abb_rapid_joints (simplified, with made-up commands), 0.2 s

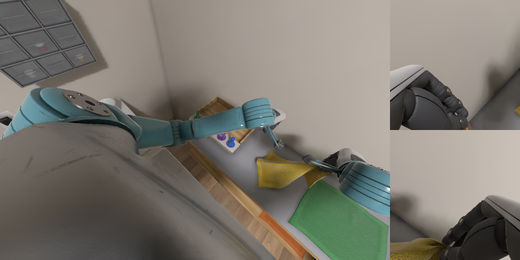R joints 97 35 -113 119 -150 79 -73, 509 -144 166, 22 -3 -98, 97 -14 22, 3, tips 15 35 125, 22 54 127, 4 52 126. L joints 37 13 -42 114 3 -88 38, 512 60 167, 21 -3 -98, -97 15 -21, 0, tips 14 -40 124, 21 -50 125, 4 -50 124. Torso joints 363. Base. Camera 101 51 583, 41 41 -82, 71 -71 0
T_ROB_R: MoveAbsJ [96.9,35.4,-113.4,118.8,-150.4,79.4,-72.6], v10, fine, tool0;
T_ROB_R: g_MoveTo 2.6;
T_ROB_R: Set_thumb [15.0,35.3,125.4];
T_ROB_R: Set_index [21.9,53.6,126.6];
T_ROB_R: Set_middle [3.7,52.1,126.2];
T_ROB_L: MoveAbsJ [36.6,13.0,-41.8,113.6,2.5,-87.6,37.7], v10, fine, tool0;
T_ROB_L: g_MoveTo 0.0;
T_ROB_L: Set_thumb [14.2,-40.4,123.6];
T_ROB_L: Set_index [21.2,-50.0,125.2];
T_ROB_L: Set_middle [3.8,-49.6,124.3];
Set_torso [363.3];
Set_base [0.0,0.0,0.0];

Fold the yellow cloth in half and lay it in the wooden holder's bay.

T_ROB_R: g_MoveTo 0.0;
T_ROB_R: Set_thumb [15.8,50.6,120.5];
T_ROB_R: Set_index [20.6,42.2,122.1];
T_ROB_R: Set_middle [4.5,46.8,123.7];
T_ROB_L: Set_thumb [15.2,-42.4,122.6];
T_ROB_L: Set_index [21.5,-48.0,124.7];
T_ROB_L: Set_middle [3.8,-49.4,124.2];
Set_base [0.1,-0.2,0.0];
